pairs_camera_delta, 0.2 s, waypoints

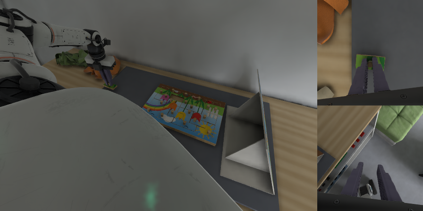R 393 280 102, 25 64 73, 10 73 -68, 34. L -271 -126 819, 2 59 81, 97 18 -16, 12. Base. Head 55 47. Camera 570, 0 -68 -73

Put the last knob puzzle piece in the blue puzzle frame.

R: position x=+0 y=+0 z=+0 | L: position x=+26 y=-9 z=-18 rotation rx=-0.1 ry=+0.0 rz=+0.0 grip=-12 | base forward=+0 left=+0 turn_left=+0.0
